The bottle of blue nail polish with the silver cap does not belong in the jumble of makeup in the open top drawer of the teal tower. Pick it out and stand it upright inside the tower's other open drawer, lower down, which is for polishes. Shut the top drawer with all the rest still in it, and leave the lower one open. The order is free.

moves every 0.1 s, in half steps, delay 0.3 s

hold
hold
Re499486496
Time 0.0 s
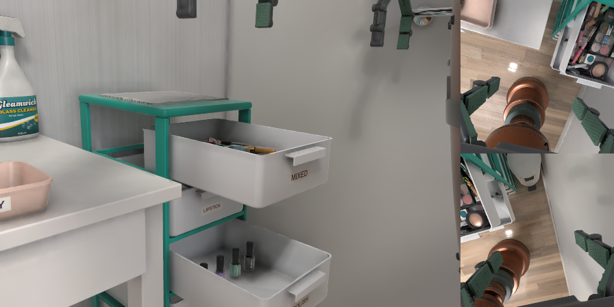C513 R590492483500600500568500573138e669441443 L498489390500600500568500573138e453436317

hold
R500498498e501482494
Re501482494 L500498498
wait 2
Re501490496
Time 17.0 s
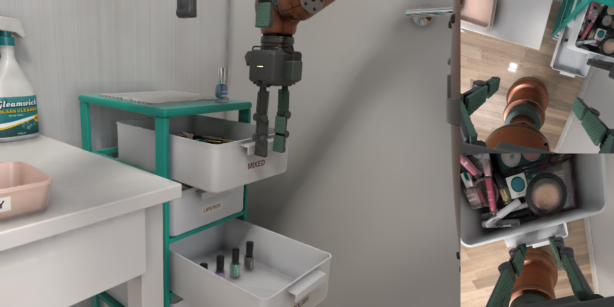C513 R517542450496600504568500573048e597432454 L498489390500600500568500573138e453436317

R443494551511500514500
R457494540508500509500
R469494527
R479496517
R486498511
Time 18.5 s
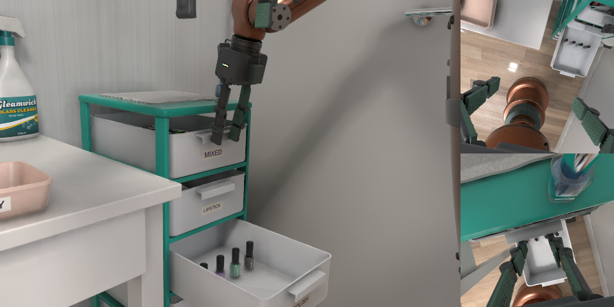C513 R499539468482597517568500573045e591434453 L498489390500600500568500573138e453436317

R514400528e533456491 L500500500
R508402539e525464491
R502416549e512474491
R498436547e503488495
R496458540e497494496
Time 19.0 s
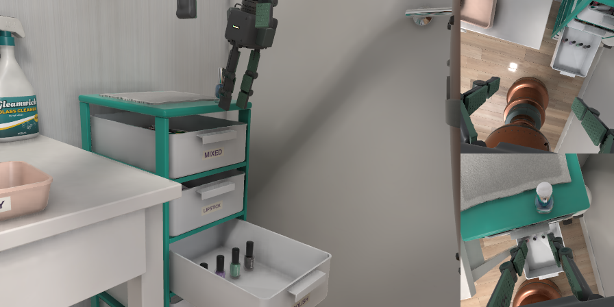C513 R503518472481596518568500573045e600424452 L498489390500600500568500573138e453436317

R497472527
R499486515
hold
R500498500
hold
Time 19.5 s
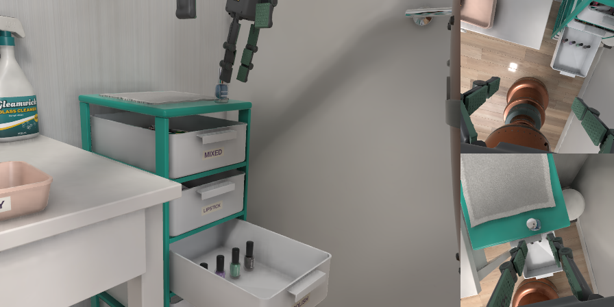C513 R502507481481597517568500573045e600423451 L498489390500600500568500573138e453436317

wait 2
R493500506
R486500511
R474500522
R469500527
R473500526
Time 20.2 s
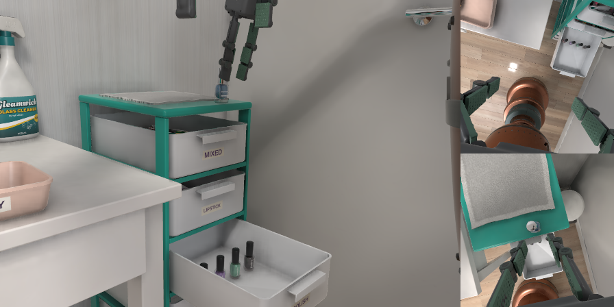C513 R501507482481597518568500573045e599423451 L498489390500600500568500573138e453436317

R481500518500500500460
R488498511500500502460
R495498505500500502460
R498498502500500500461
hold
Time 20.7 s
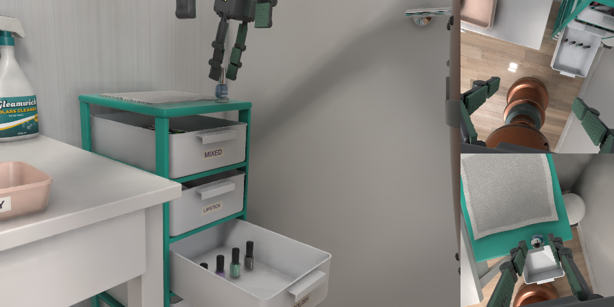C513 R496507487481597517568500573039e593426451 L498489390500600500568500573138e453436317

hold
hold
hold
R502496498
R505482495
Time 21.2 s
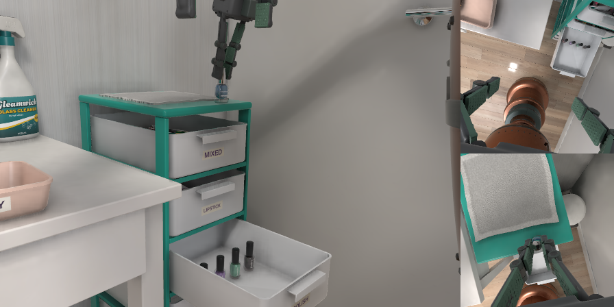C513 R495507487481597517568500573018e592426451 L498489390500600500568500573138e453436317

R509468492
R507470493
R503484495
hold
hold
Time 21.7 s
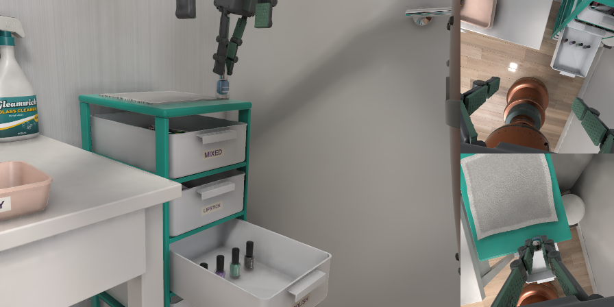C513 R496503486481597517568500573017e594424451 L498489390500600500568500573138e453436317

hold
hold
hold
hold
R508498490e512490498
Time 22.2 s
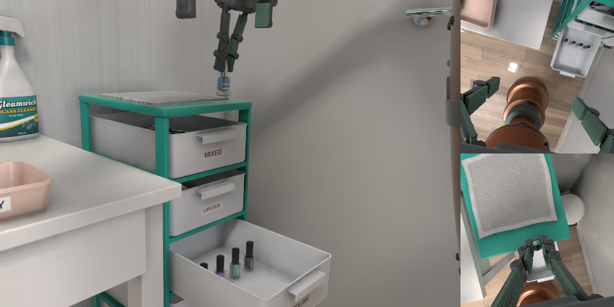C513 R496503486481597517568500573017e594424450 L498489390500600500568500573138e453436317

R516498480e520484498
R531498461e539480500
R544502444e551478502
R554510427500500500500e560478502
R557520421
R550542424
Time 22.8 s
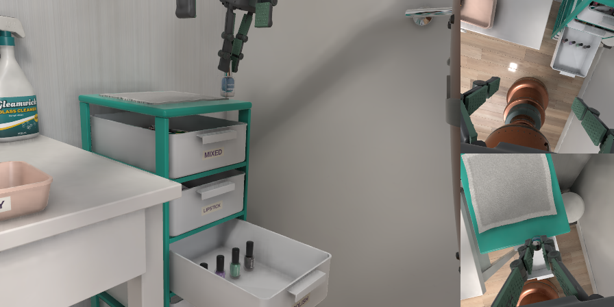C513 R501503480481597518568500573017e600421450 L498489390500600500568500573138e453436317

R539566433
R525590444e502520510
R516602450e488526511
R513608454
R511610457
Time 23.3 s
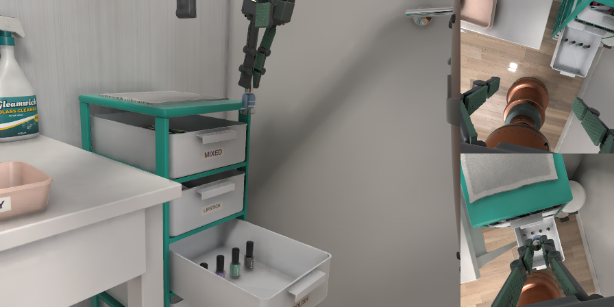C513 R511515463481597518568500573017e609421452 L498489390500600500568500573138e453436317

R511612463
R508612472e470554514
R507614482e470558514
R504616489e468568513
R505618493e470574512
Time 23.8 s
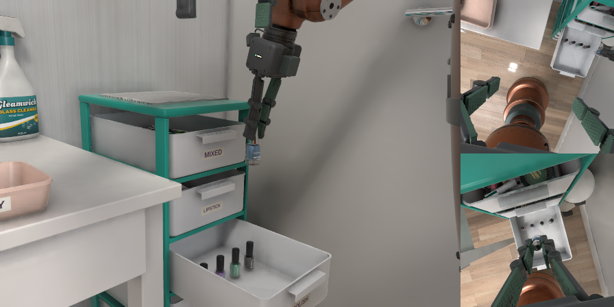C513 R514541454482597518568500573017e602432455 L498489390500600500568500573138e453436317

R504618497
R504616497
R502616500
R502616500e476588501
R502616500e477588497
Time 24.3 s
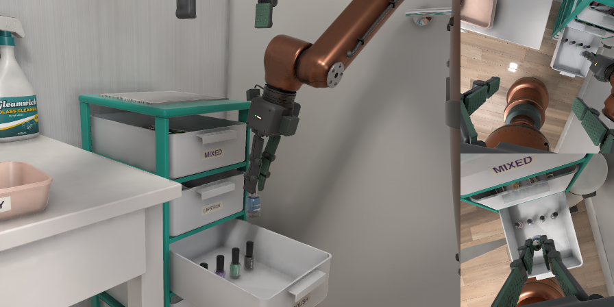C513 R515570452482597517568500573017e595449458 L498489390500600500568500573138e453436317

R500616500e478588492
R500612500e481590490
R500596500e485580489
R500578502e489564488
R500554502
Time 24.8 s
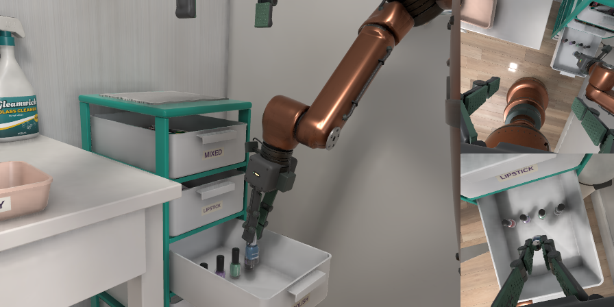C513 R515598452482597517568500573017e589470457 L498489390500600500568500573138e453436317

R500536500
R500520498
R500510500
R500504502
hold
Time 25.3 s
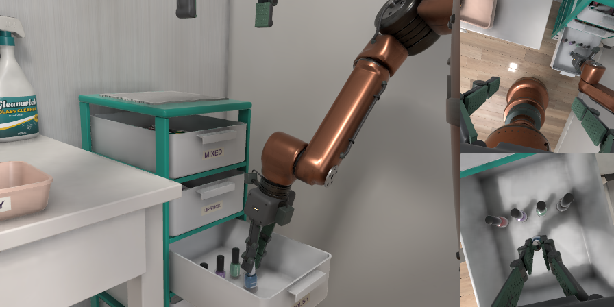C513 R515611452481597517568500573017e587481455 L498489390500600500568500573138e453436317

hold
hold
R502502500502500500529
hold
hold
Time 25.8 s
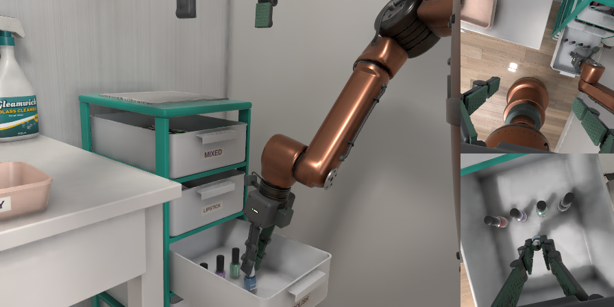C513 R515611452481597517568500573017e587482454 L498489390500600500568500573138e453436317

hold
hold
hold
hold
hold
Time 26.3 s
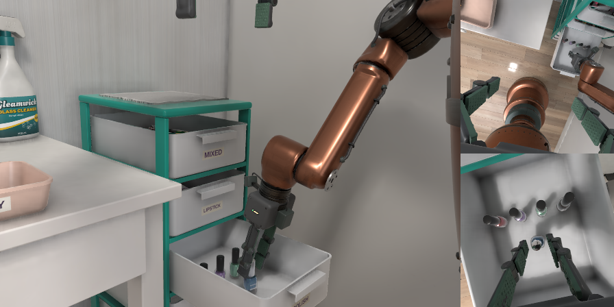C513 R515611452481597518568500573046e587482454 L498489390500600500568500573138e453436317

R500494500
R500488500
R502476498
R505462495
R507444494e511454512
R507426494e515438513
R509412492e517428513
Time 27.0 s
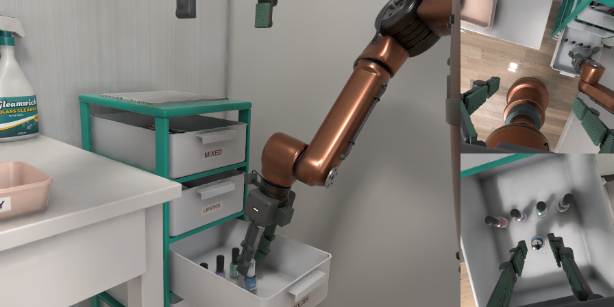C513 R515609452481597518568500573046e588479455 L498489390500600500568500573138e453436317

R508402490e523422512
R510404490e524424509
R509412492e522432506
R507432494e517446503
R505454495e513464501
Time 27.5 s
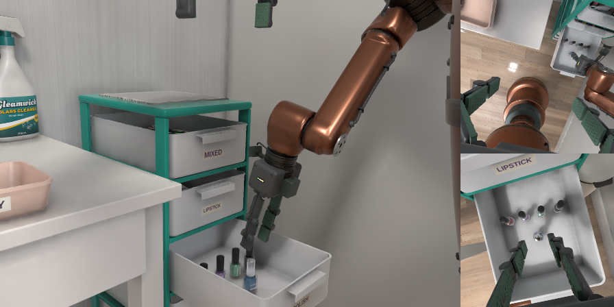C513 R517589450481596518568500573046e593463458 L498489390500600500568500573138e453436317

R504474497e504480499
hold
hold
hold
hold
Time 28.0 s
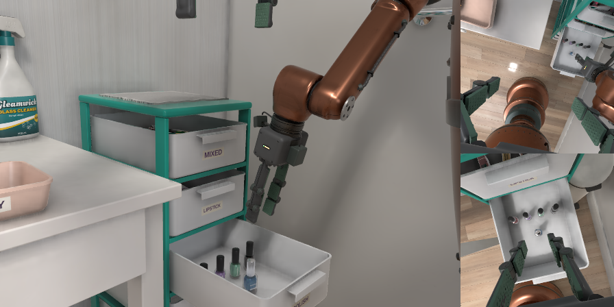C513 R518577449481597518568500573046e596455459 L498489390500600500568500573138e453436317

hold
hold
hold
hold
hold
